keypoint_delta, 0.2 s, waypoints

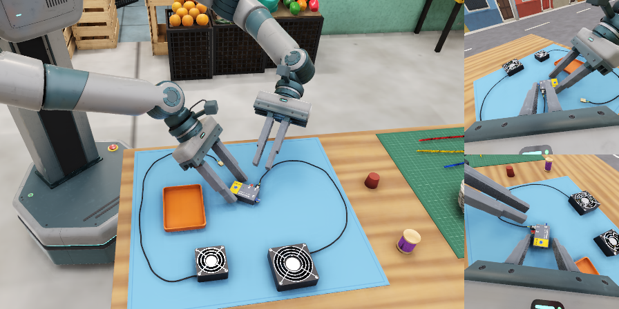R 32 647 567, 62 74 -26, -39 0 -92, 58. L 92 596 600, -33 50 -80, -92 1 39, 19. Camera 667, 3 69 72, 100 -4 0

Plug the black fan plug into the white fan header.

R484459507500500500500500500 L504458509500500501500500501
